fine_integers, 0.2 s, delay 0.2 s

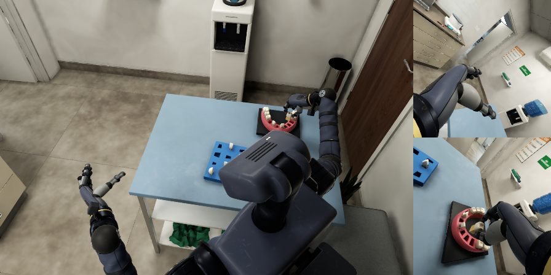R 436 -667 993, 16 -7 -98, 95 27 13, 10, tips 15 30 124, 15 65 125, 6 45 63, -10 43 56, -22 42 51. L 510 217 1228, 58 -81 -5, -81 -58 5, 96, tips 15 12 123, 21 -106 124, 4 -106 125, -13 -107 122, -28 -104 102. Base. Camera -101 321 1997, 50 -43 -75, -64 -77 1
43600,-66744,99274,18041,23601,572,1007,1497,2964,12409,1538,6451,12530,635,4490,6316,-1012,4314,5557,-2195,4157,5072,51016,21706,122847,17048,-8268,15811,9600,1506,1197,12309,2111,-10564,12424,397,-10617,12530,-1256,-10691,12154,-2815,-10436,10223,0,0,0

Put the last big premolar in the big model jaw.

43686,-71041,98319,18292,23369,408,0,1691,4722,11893,1794,4727,11994,631,4442,6356,-1024,4343,5535,-2157,4156,5073,51032,21711,122840,17049,-8266,15811,9600,1505,1196,12310,2112,-10563,12425,397,-10616,12531,-1257,-10692,12154,-2815,-10435,10223,6,-3,-1
